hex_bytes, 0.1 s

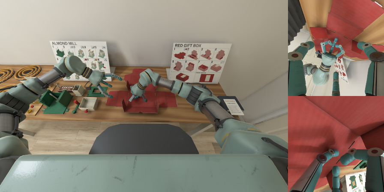R -80 602 402, -43 90 0, -90 -43 -1, 10, tips 0 1 146, 17 9 109, -16 9 109. L -196 478 403, 69 73 0, -58 55 60, 123, tips 0 69 147, 61 -35 147, -60 -35 147. Base. Head 0 55. Camera 617, 0 82 57, 100 0 0

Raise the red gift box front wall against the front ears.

800800800800800800D1180080080080080080080080080079F8628198187DE9413FE8007F28017E281180082180E800800800800800800
